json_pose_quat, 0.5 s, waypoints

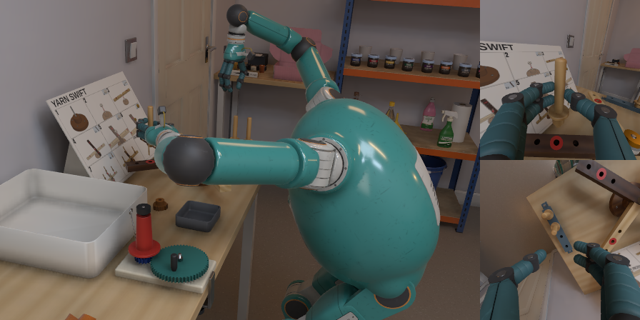R 419 -320 237, 1 1 -100, 41 91 1, 42, tips 0 -30 145, 12 29 147, -12 29 147. L 560 45 189, 63 -77 -4, -77 -63 -2, 11, tips 0 13 146, 12 -15 146, -12 -14 146. Base. Camera 22 1222 617, 21 -90 -38, -97 -25 6
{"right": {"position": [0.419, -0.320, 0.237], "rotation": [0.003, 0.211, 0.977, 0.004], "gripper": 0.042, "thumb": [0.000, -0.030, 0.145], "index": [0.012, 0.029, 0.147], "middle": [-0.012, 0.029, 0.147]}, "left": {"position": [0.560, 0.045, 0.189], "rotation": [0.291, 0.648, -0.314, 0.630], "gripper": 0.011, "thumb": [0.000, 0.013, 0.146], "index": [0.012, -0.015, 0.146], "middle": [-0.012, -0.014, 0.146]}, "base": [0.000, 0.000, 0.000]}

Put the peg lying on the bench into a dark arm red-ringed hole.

{"right": {"thumb": [0.000, -0.029, 0.145]}, "left": {"position": [0.559, 0.046, 0.173], "rotation": [0.289, 0.651, -0.315, 0.627], "gripper": 0.000, "thumb": [0.000, 0.002, 0.141], "index": [0.012, -0.005, 0.142], "middle": [-0.012, -0.004, 0.142]}}
